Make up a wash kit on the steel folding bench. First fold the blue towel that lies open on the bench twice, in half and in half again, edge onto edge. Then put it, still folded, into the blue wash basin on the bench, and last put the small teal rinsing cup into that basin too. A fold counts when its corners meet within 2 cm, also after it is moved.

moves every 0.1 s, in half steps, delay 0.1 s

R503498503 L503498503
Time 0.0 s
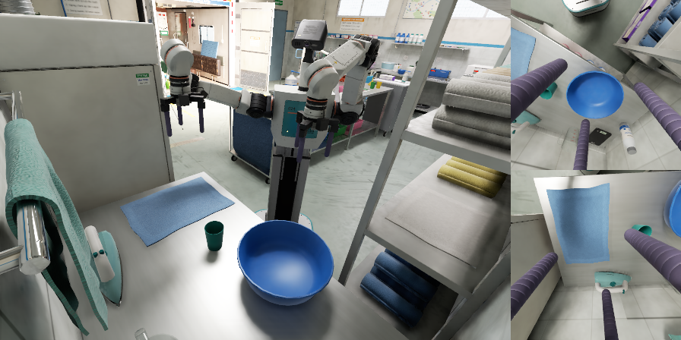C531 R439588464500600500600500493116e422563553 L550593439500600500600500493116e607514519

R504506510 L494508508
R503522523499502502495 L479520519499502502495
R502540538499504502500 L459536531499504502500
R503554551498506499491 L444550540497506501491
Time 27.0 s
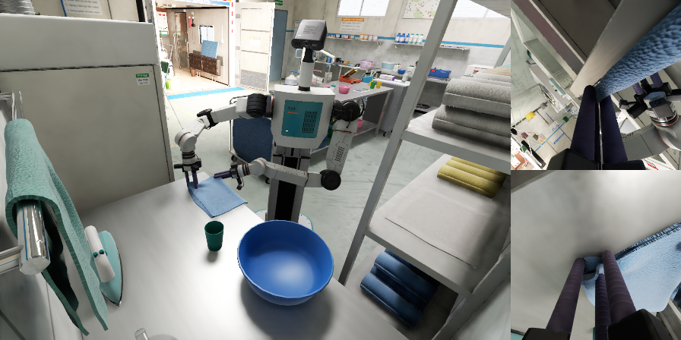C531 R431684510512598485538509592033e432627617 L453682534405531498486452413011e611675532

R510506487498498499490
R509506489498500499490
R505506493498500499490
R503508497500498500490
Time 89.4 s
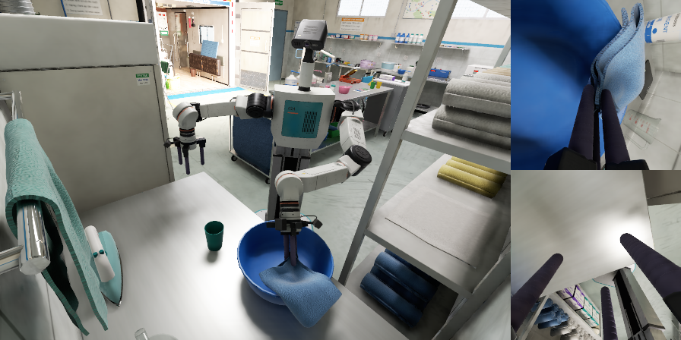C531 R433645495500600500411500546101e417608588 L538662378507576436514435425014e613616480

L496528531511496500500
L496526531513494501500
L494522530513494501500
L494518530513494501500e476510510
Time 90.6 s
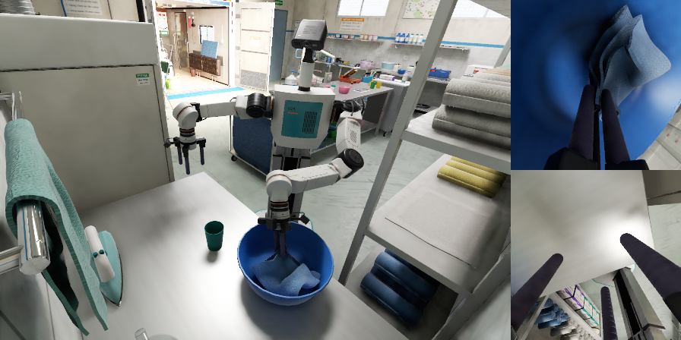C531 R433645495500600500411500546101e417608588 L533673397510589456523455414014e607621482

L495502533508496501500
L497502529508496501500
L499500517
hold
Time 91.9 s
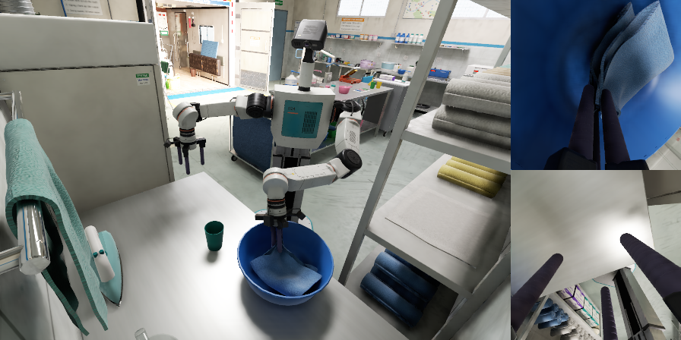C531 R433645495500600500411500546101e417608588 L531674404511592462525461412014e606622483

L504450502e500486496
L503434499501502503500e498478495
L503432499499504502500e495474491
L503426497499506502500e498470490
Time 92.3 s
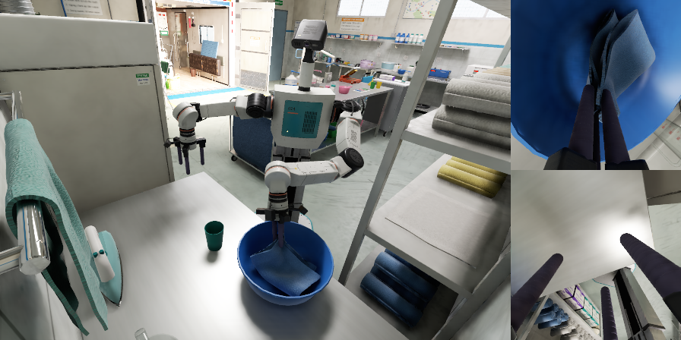C531 R433645495500600500411500546101e417608588 L531666403509592462525461411014e607620482

L504424495499508502500e499470491
L506422490497516501500e502470490
L508420486496522500500e511466489
L510418482494526498500e508464490
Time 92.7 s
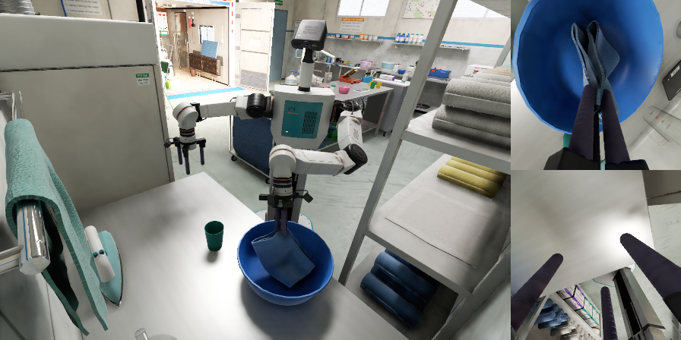C531 R433645495500600500411500546101e417608588 L532649401505592460518460410014e609614480

L511418479494530498500e508464490
L508424480494534500500e512472492
L504432480492536499500e511476494
L500442480490536498500
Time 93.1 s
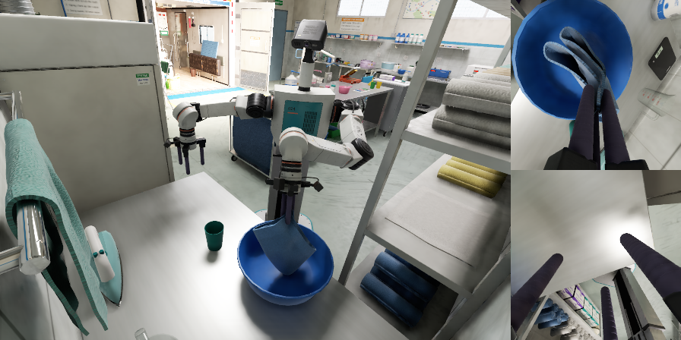C531 R433645495500600500411500546101e417608588 L533632396497590456498456410014e612607478

L497452481490534498500
L496458483487534499500
L494462484487536499500
L493466486490536498500e514480497
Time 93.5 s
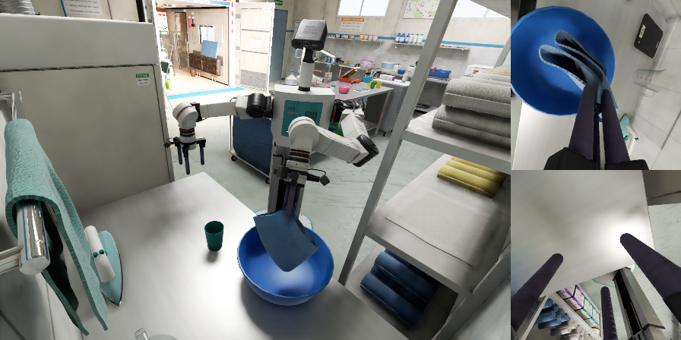C531 R433645495500600500411500546101e417608588 L532622392486587452474450417014e615603476

L491468485490536498500e510480498
L488470486487536499500
L486472486487534499500
L484472487487534499500
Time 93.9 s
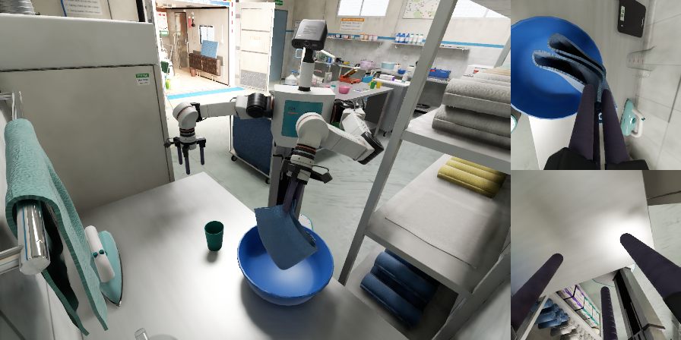C531 R433645495500600500411500546101e417608588 L530616388476584451455445430014e618599476

L479476487487536499500e498482499
L473480487487536501500e494484500
L467484486487534501500
L458490487484534502500
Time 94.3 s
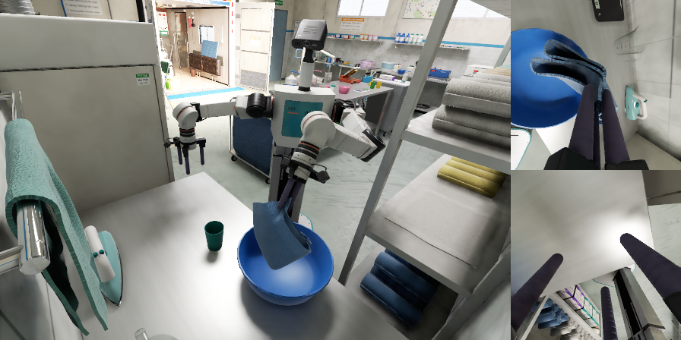C531 R433645495500600500411500546101e417608588 L524610384462579452436440452013e618596475

L451492488483534504500
L446496490483534504500
L446498490483532504500
L444498488481532503500
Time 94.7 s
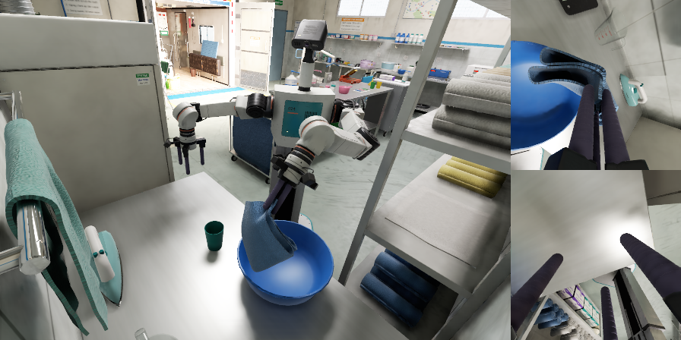C531 R433645495500600500411500546101e417608588 L515609381451574454429435473013e612595476

L444498489483532504500e441474512
Re499496497 L451498493486528503500e439466516
L466496494488522502500e441464521
L483496499493512501500
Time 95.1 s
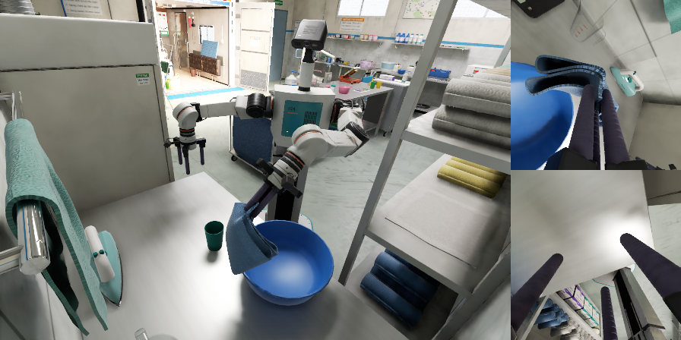C531 R433645495500600500411500546101e417608588 L501610378438567460427432500013e601590479

L498498504496504500500
L505498504
hold
hold
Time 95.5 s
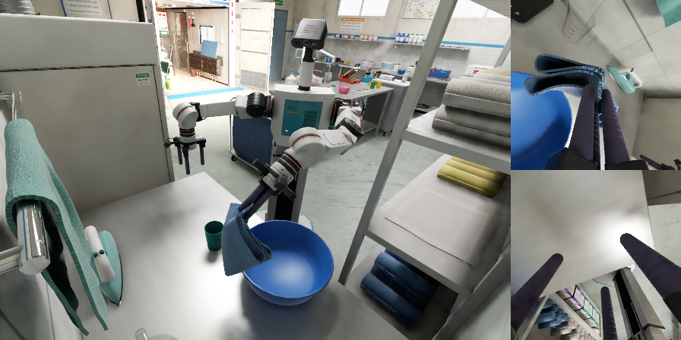C531 R433645495500600500411500546101e417608589 L498610377435566461427432507013e597587480

hold
hold
L505496509
hold
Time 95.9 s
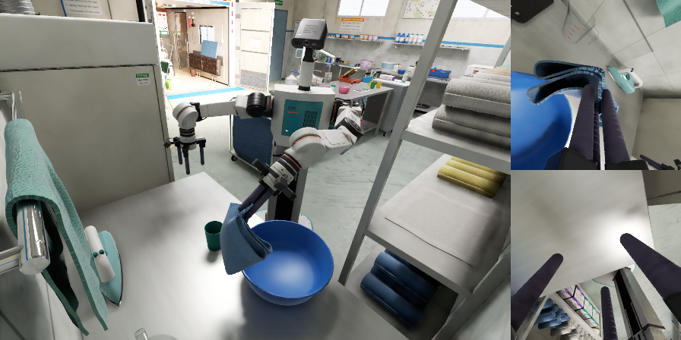C531 R433645495500600500411500546101e417608589 L498610377435566461427432507013e597587480

hold
hold
hold
L504496506
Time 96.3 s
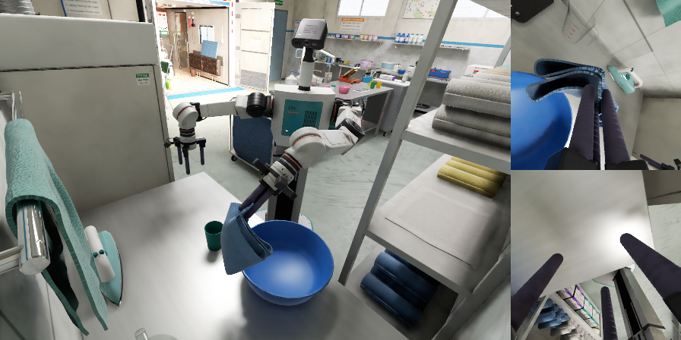C531 R433645495500600500411500546101e417608589 L498610377435566461427432507013e598588480

hold
hold
hold
hold
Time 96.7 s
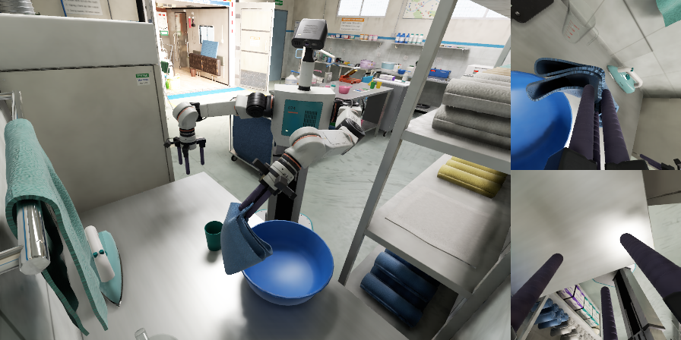C531 R433645495500600500411500546101e417608589 L498610377435566461427432507013e598588480

hold
hold
hold
hold
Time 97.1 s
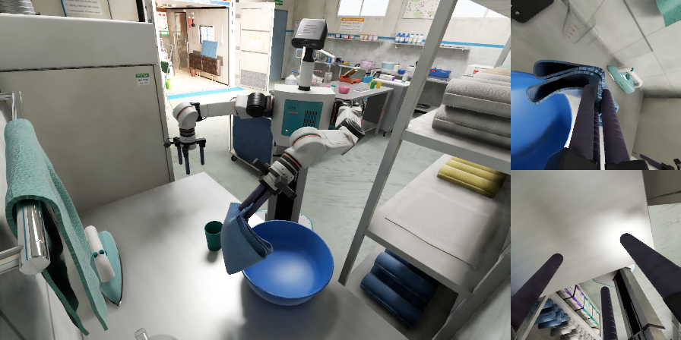C531 R433645495500600500411500546101e417608589 L498610377435566461427432507013e598588480

hold
hold
hold
hold
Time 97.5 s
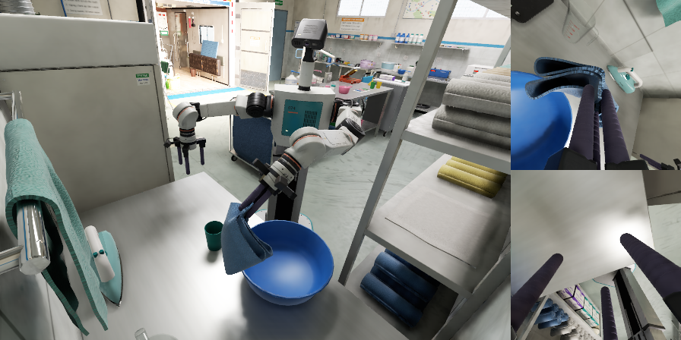C531 R433645495500600500411500546101e417608589 L498610377435566461427432507013e598588480

hold
hold
hold
hold
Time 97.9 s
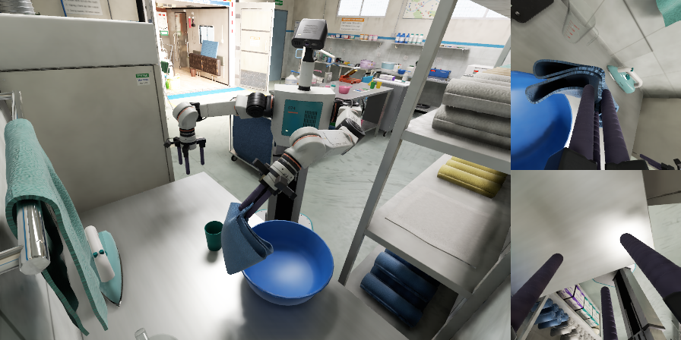C531 R433645495500600500411500546101e417608589 L498610377435566461427432507013e598588480

hold
hold
hold
L502518505
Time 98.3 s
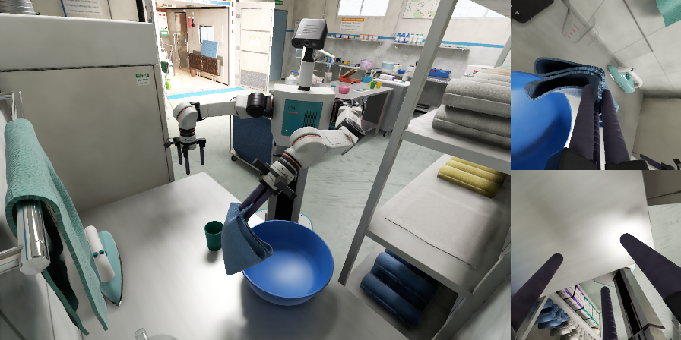C531 R433645495500600500411500546101e417608589 L498610377435566461427432507013e598588480

L502542505
L500556504497502501500
L501556503
L500558504
